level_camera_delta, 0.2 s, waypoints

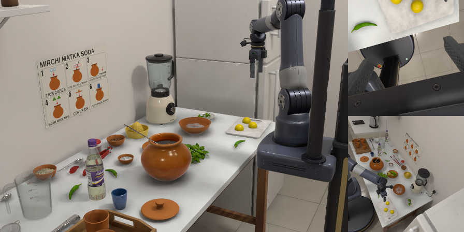R 394 497 2024, 0 100 0, 49 0 87, 110. Base. Camera 817, -1 33 94, 100 3 0

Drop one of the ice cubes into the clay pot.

R500500500 B516432501
